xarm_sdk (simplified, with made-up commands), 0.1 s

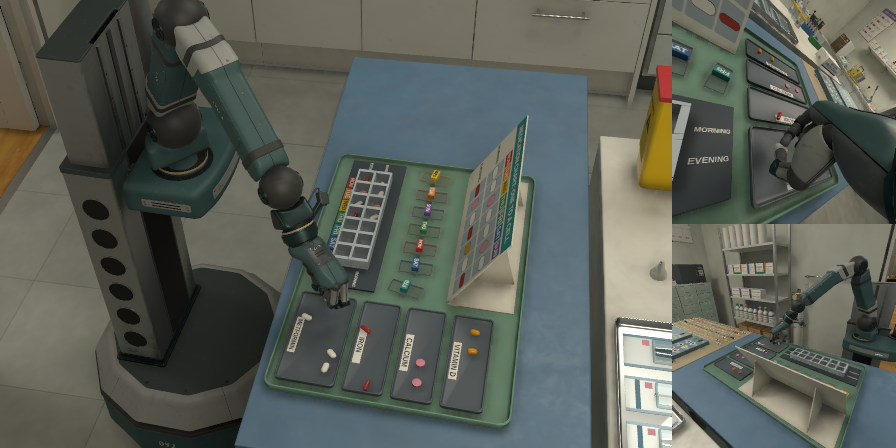R 485 -364 32, -1 -5 -100, 78 -62 2, 1, tips 18 33 107, 19 54 108, 7 45 64. Base. Camera 780 -1377 1275, -19 69 -70, 97 23 -3
arm.set_servo_cartesian([485.4, -364.4, 32.4, 178.9, 2.7, 51.6])
arm.set_gripper_position(7)
arm.move_thumb(17.8, 33.4, 106.7)
arm.move_index(18.9, 53.6, 107.6)
arm.move_middle(6.8, 44.7, 64.3)
base.move(0.0, 0.0, 0.0)

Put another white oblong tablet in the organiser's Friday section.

arm.set_servo_cartesian([494.8, -346.7, 33.8, 179.4, 2.7, 53.2])
arm.set_gripper_position(0)
arm.move_thumb(17.5, 34.5, 104.9)
arm.move_index(19.9, 49.6, 105.6)
arm.move_middle(6.8, 44.8, 64.0)
base.move(0.1, 0.0, 0.0)
